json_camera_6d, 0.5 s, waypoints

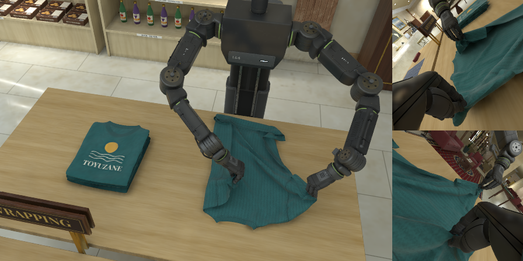R 155 181 1427, 2 74 67, 99 10 -14, 0, tips 12 30 105, 19 41 105, 5 41 106, -11 38 102, -23 40 92. L 436 225 1365, -1 70 71, 98 -11 13, 0, tips 11 -39 104, 18 -40 105, 3 -42 107, -11 -38 102, -24 -40 92. Base. Camera 2055, 1 -70 -71
{"right": {"position": [0.155, 0.181, 1.427], "rotation": [0.165, -0.668, 0.726, 0.986, 0.095, -0.137], "gripper": 0.000, "thumb": [0.012, 0.030, 0.105], "index": [0.019, 0.041, 0.105], "middle": [0.005, 0.041, 0.106], "ring": [-0.011, 0.038, 0.102], "little": [-0.023, 0.040, 0.092]}, "left": {"position": [0.436, 0.225, 1.365], "rotation": [-0.173, -0.703, 0.690, 0.985, -0.113, 0.132], "gripper": 0.000, "thumb": [0.011, -0.039, 0.104], "index": [0.018, -0.040, 0.105], "middle": [0.003, -0.042, 0.107], "ring": [-0.011, -0.038, 0.102], "little": [-0.024, -0.040, 0.092]}, "base": [0.000, 0.000, 0.000]}

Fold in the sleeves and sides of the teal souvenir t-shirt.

{"right": {"position": [0.192, 0.182, 1.433], "rotation": [0.023, -0.636, 0.771, 0.995, -0.057, -0.077], "gripper": 0.000, "thumb": [0.018, 0.068, 0.084], "index": [0.014, 0.020, 0.094], "middle": [0.004, 0.029, 0.099], "ring": [-0.011, 0.038, 0.102], "little": [-0.023, 0.040, 0.092]}, "left": {"position": [0.431, 0.224, 1.366], "rotation": [-0.173, -0.704, 0.689, 0.985, -0.113, 0.132], "gripper": 0.000, "thumb": [0.017, -0.070, 0.084], "index": [0.014, -0.020, 0.093], "middle": [0.005, -0.029, 0.099], "ring": [-0.011, -0.038, 0.102], "little": [-0.023, -0.040, 0.092]}, "base": [0.000, 0.000, 0.000]}
